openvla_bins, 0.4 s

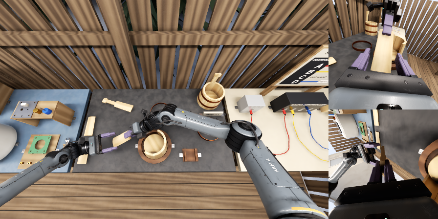R -197 141 704, -78 44 46, 57 18 80, 13. L -281 176 727, 95 -20 23, 28 88 -40, 72. Base. Head 0 66. Camera 1708, 0 -41 -91

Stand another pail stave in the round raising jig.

144 139 119 145 181 102 0 76 147 136 105 91 87 181 128 128 128 128 128
